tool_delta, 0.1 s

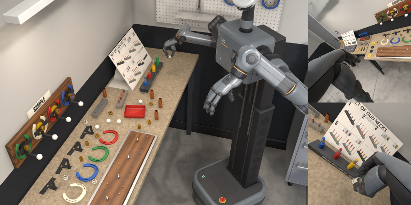R 67 1280 2125, 1 100 1, -95 1 31, 11, tips 17 31 123, 24 58 125, 6 59 125, -14 42 57. L 233 887 1092, 0 100 0, 89 0 45, 96, tips 17 13 122, 29 -106 123, 6 -107 125, -18 -107 121. Base. Camera 2318, -2 63 78, 100 3 0

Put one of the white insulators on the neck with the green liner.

R489517498498499504489t502513496i499492497m500494497r500499500 L500501500 B500500500
